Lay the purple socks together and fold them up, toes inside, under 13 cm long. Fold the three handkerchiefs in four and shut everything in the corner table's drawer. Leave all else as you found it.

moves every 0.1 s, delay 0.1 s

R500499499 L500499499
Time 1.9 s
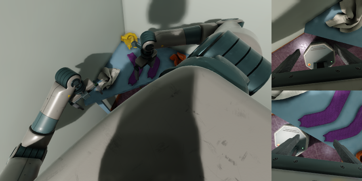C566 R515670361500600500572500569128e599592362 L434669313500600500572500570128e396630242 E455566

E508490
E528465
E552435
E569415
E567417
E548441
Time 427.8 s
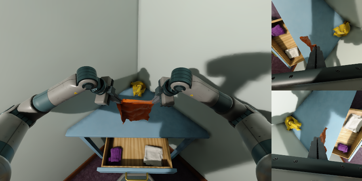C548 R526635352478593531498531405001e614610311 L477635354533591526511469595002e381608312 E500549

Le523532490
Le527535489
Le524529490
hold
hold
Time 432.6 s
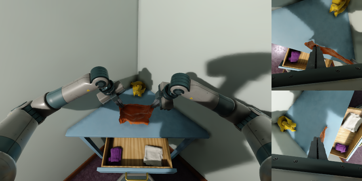C548 R526646353475594524497524403001e618610307 L479646354523596512584474548002e389608317 E500549

R500514516498500500500 L500514517499503500500
R501514517498500500500 L500514517499503500500
R500514517498500500500 L500515517499503501500
R500515518498500500500 L500515518499503501500
R500515518498500500500 L500515518499503501500
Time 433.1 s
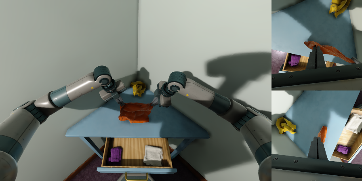C548 R526651359475594521497521402001e616611308 L480652361523597509586475545002e390608318 E500549

R501516519498500500500 L500515519499503501500
R501516520498500500500 L500515519499503501500
R501516520498500500500 L500515519
R500515520 L500516520499502501500
R500516520498500500500 L500517521499502501500e515503506
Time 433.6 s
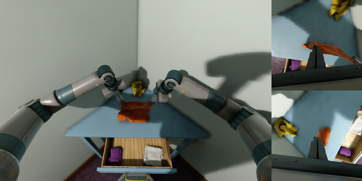C548 R527658367475595518497518402001e613611310 L480658369522597507588477543002e394608320 E500549

R500517521 L501518522499502501500
R501519523498500500500 L501519523499502501500
R501520525 L500520524500502501500
R500519524499500500500 L500519524500502501500
R500517522499500500500 L500517522500502500500
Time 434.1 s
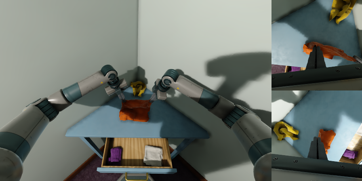C548 R527666377475596515497515401001e609612312 L480666378521598504589479540002e400609322 E500549

R500514518 L500514518500502500500
R500510513 L500510512
L500506507
R500502503500500500500
R500500500
